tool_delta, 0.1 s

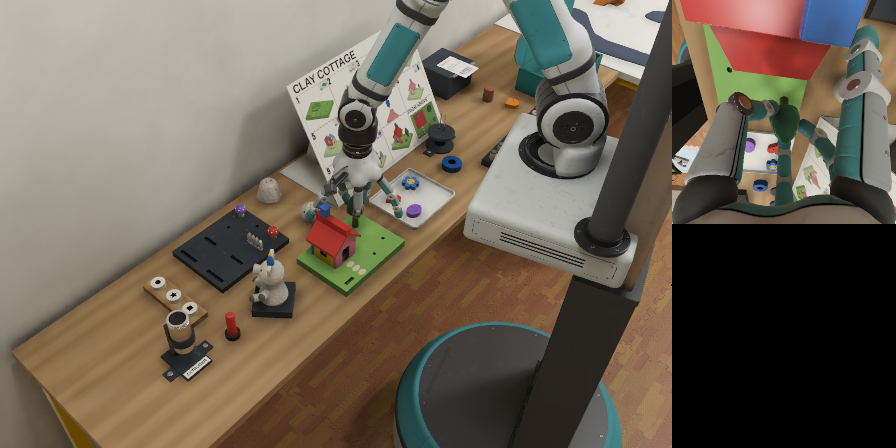R 44 1002 1085, 0 100 0, -5 0 100, 32, tips 0 -23 146, 100 -33 140, 15 20 146, -14 20 146, -89 -29 145. Base. Camera 1083, 0 70 72, 100 0 0

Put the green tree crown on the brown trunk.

R499500502501500500485t500509496i501500500m494494497r505493496l499500500
